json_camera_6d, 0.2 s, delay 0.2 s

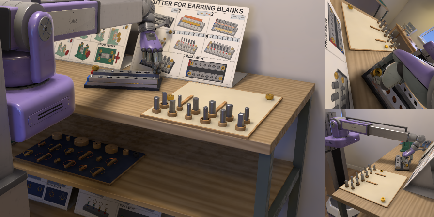R -26 -145 1927, -1 94 34, 27 33 -90, 17, tips 14 32 121, 24 64 123, 8 63 123, -8 29 66, -17 30 58. Base. Camera 626, 1 -93 -37
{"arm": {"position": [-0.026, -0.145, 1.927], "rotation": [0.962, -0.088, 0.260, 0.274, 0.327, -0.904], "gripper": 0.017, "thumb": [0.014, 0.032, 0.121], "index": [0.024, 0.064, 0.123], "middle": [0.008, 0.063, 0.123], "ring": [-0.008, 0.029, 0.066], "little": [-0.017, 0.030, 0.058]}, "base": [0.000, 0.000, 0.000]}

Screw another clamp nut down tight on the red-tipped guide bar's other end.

{"arm": {"position": [-0.026, -0.145, 1.927], "rotation": [0.959, -0.091, 0.270, 0.285, 0.326, -0.901], "gripper": 0.004, "thumb": [0.014, 0.037, 0.120], "index": [0.023, 0.062, 0.122], "middle": [0.008, 0.061, 0.122], "ring": [-0.008, 0.029, 0.065], "little": [-0.017, 0.030, 0.059]}, "base": [0.000, 0.000, 0.000]}
